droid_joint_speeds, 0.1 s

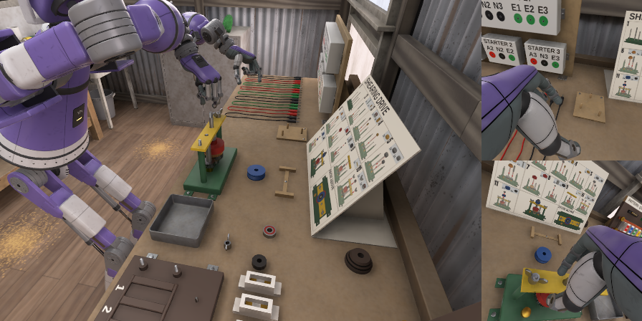R joints 140 8 -97 107 -102 100 -58, 460 48 200, 0 0 -100, 90 -44 -1, 20, tips 15 18 124, 16 63 123, 7 44 74, -10 40 66. L joints 126 87 -96 116 70 -45 77, 530 331 178, 27 -51 -82, -88 -47 0, 43, tips 15 -7 124, 15 -86 125, 7 -44 74, -10 -40 66. Torso joints 402. Base. Camera 694 -680 529, -16 80 -58, 98 19 0

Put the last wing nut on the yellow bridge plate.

[0.13, 0.73, 0.04, 0.31, -0.08, -0.12, -0.57, 0.97, 0.020, 0.175, -0.029, 0.031, -0.144, -0.046, 0.004, 0.000, -0.016, 0.000, -0.001, -0.015, 0.00, 0.03, 0.00, 0.01, 0.02, 0.01, -0.03, 0.55, 0.000, 0.000, 0.000, 0.000, 0.000, 0.000, 0.000, 0.000, 0.000, 0.000, 0.000, 0.000, 0.000, 0.000, 0.000, 0.00]
